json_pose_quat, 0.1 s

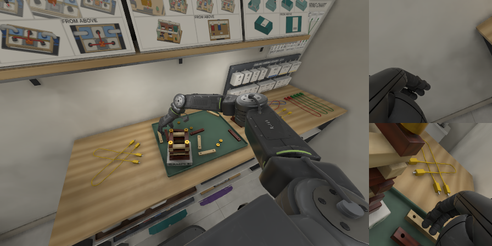R 580 -137 54, 1 0 -100, 13 99 0, 22, tips 13 22 104, 20 57 105, 5 56 105, -8 34 55, -18 33 50. L 401 520 203, 0 0 -100, -97 -26 0, 81, tips 13 10 103, 18 -89 104, 3 -90 105, -11 -90 102, -24 -88 86. Base. Head -25 44. Camera 128 -33 565, 65 -30 -69, -42 -91 0
{"right": {"position": [0.580, -0.137, 0.054], "rotation": [0.004, 0.065, 0.998, 0.000], "gripper": 0.022, "thumb": [0.013, 0.022, 0.104], "index": [0.020, 0.057, 0.105], "middle": [0.005, 0.056, 0.105], "ring": [-0.008, 0.034, 0.055], "little": [-0.018, 0.033, 0.050]}, "left": {"position": [0.401, 0.520, 0.203], "rotation": [0.001, -0.793, 0.610, 0.000], "gripper": 0.081, "thumb": [0.013, 0.010, 0.103], "index": [0.018, -0.089, 0.104], "middle": [0.003, -0.090, 0.105], "ring": [-0.011, -0.090, 0.102], "little": [-0.024, -0.088, 0.086]}, "base": [0.000, 0.000, 0.000], "head": [-0.435, 0.767]}

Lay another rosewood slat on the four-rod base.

{"right": {"position": [0.580, -0.136, 0.035], "rotation": [0.005, 0.066, 0.998, 0.001], "little": [-0.017, 0.033, 0.050]}, "left": {"position": [0.402, 0.520, 0.203]}}
